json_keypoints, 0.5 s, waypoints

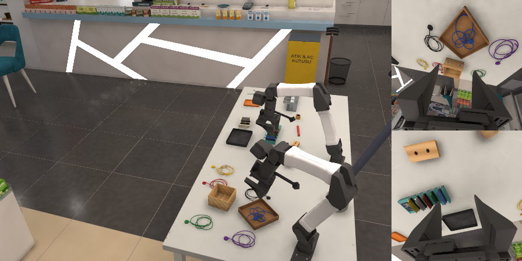R 397 -295 121, 6 -1 -100, -1 100 -1, 75. L 268 228 161, 42 -13 -90, 1 99 -14, 75. Camera -68 1299 1147, 44 -73 -53, -87 -49 -5
{"right": {"points": [389.8, -294.3, 240.9, 397.5, -342.8, 121.6, 396.1, -247.8, 120.7]}, "left": {"points": [218.1, 243.8, 269.2, 268.9, 275.2, 154.8, 267.5, 181.2, 167.7]}}

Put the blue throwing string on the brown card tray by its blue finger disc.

{"done": true}
